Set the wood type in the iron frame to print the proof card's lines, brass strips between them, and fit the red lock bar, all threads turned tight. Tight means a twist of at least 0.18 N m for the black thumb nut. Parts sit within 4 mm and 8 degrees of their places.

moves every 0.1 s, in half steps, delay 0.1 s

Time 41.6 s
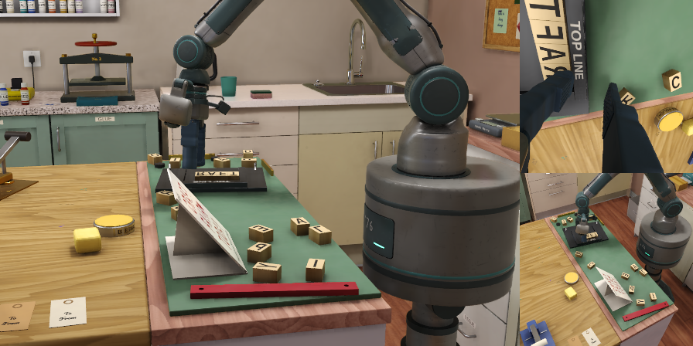C514 R459592604494598482469481407048e535466612

R482500379498570501500
R482504382498570501500
R484510388498566501500
R486518408498554501500
R490520433498540501500
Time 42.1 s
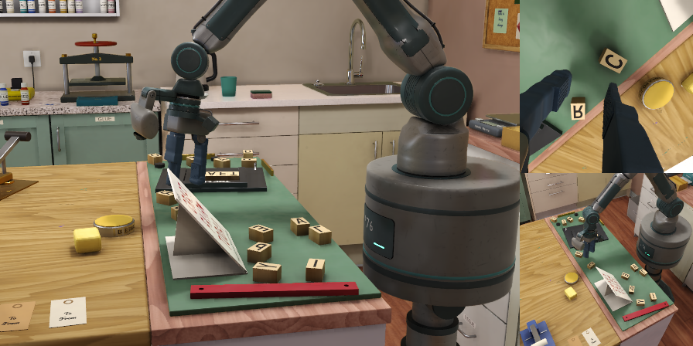C514 R454595574485598489422481440048e534468596

R494514462498524501500
R500508483498512501500
hold
hold
hold
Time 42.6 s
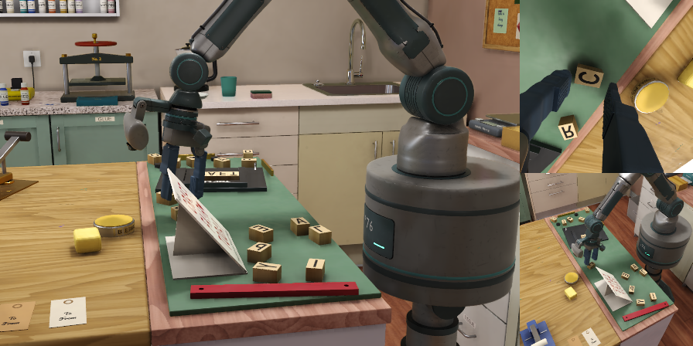C514 R453597569483598490416481450048e533470593

hold
hold
R500496503
hold
R501498502
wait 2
R504500502
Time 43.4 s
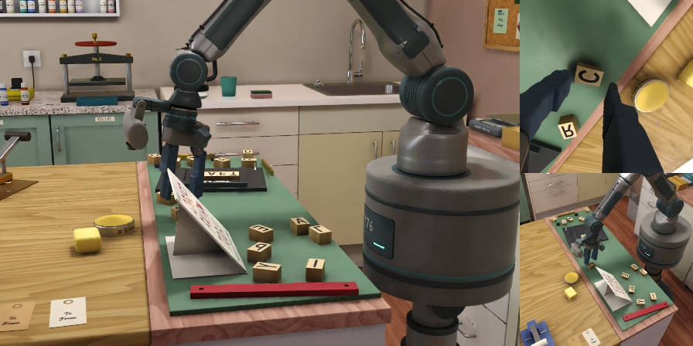C514 R453597569483598490416481450048e533470593

R504504502
R504510502500502500500
R503516500
R503520500
R503520500
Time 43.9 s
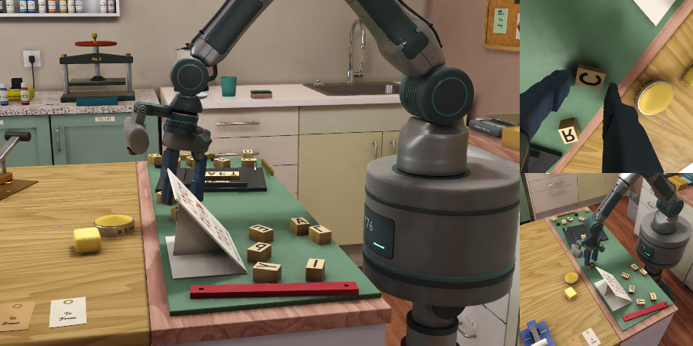C514 R453601570483598490415481451048e531471593

R501514502
R501506502
R503500500
hold
R503498500500500500486
hold
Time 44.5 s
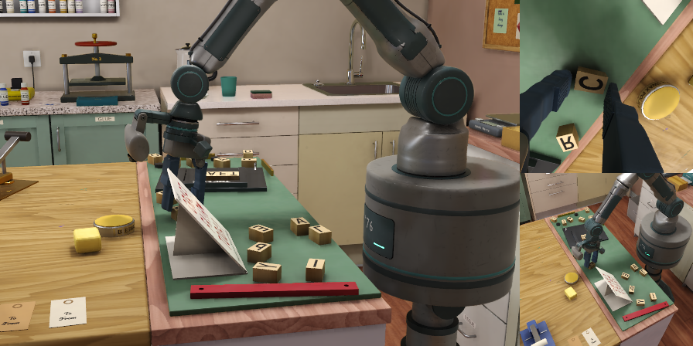C514 R453603570483598490415481451048e530472593

hold
hold
hold
R503496500500500500494
hold
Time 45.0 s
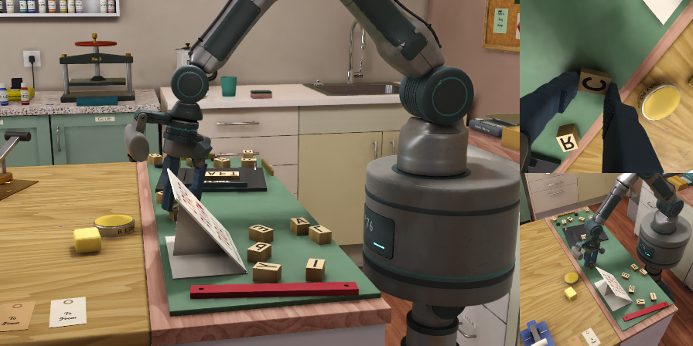C514 R453603570483598490415481451038e530472593

hold
hold
R500490500
R501478502
R502456503
R503440508500496500500
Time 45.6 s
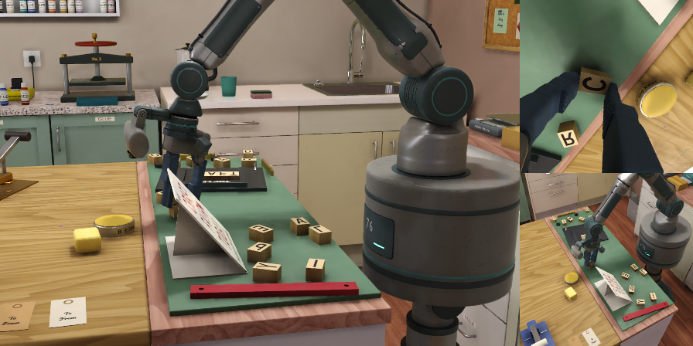C514 R453599570483598490415481451038e532470593

R503436528500484500500
R503442550500470500500
R504462582500452500500
R504482606500438500500
R505496621500430500500
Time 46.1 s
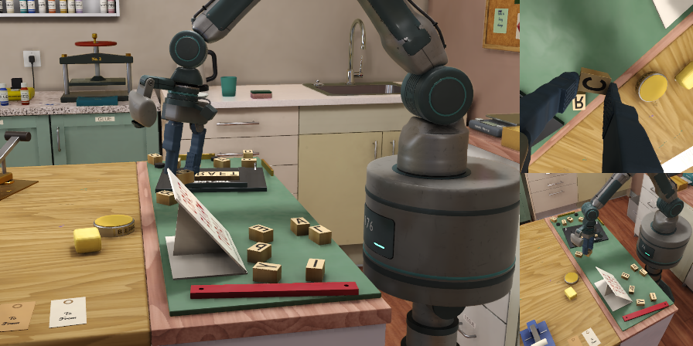C514 R454587586487598485437480425038e537465604

R505500624502428499500
R506506622502428499500
R505512618503430500500
R504520596503442500500
R505522571503456500500
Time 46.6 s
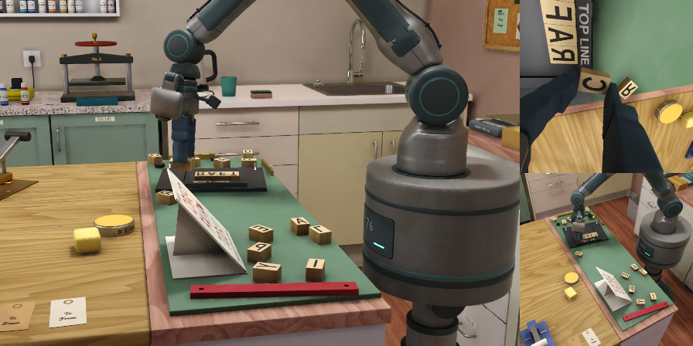C514 R454590618499598480492480402038e531470619

R504516539503472500500
R503508518
R502502503500496500500
hold
hold
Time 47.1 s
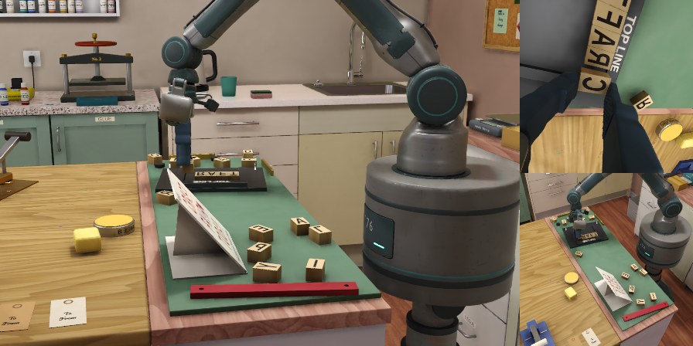C514 R455593623501598480505480402038e529472622

hold
hold
hold
R503496498
R504496495
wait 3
R502498499
R502502499
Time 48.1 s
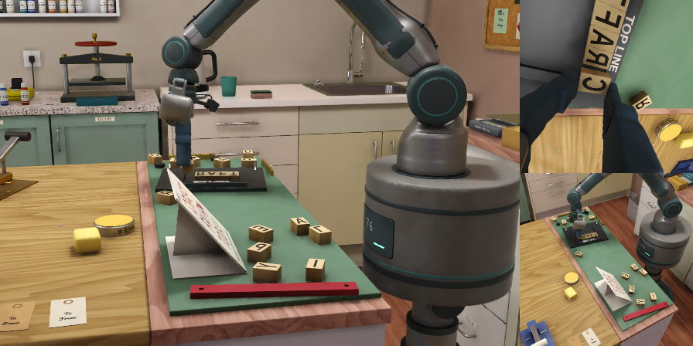C514 R455593623501598480505480402038e529472622

R502504499
R502506499
R504508499
R506508498
R507506500
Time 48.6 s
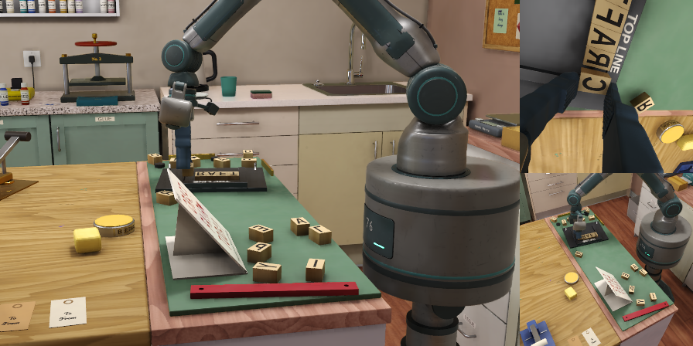C514 R455596623501598480505480402038e528473622

R507504500
R507506500
R504508499
R503508498
R503508498
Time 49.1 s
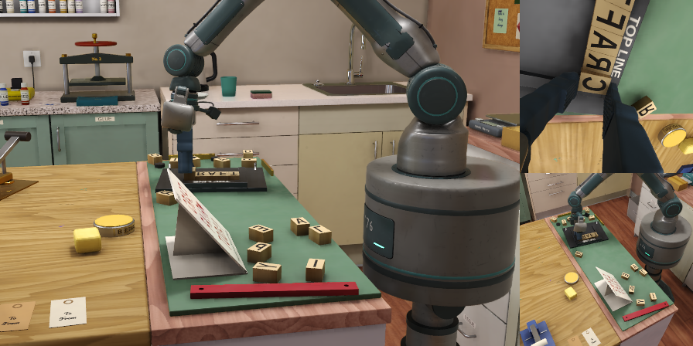C514 R456598623501598480505480402038e527474622

R503504498
R503500498
R503498498
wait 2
R503502498
R502506496501500502510
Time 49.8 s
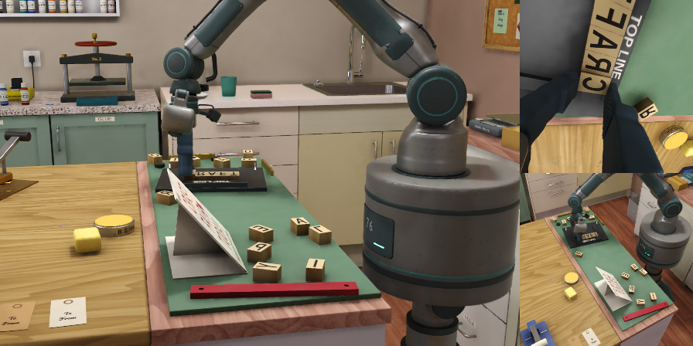C514 R456599623501598480505480402038e527474622

R502506496501500502506
R504502495500500500500
R503498498
hold
hold
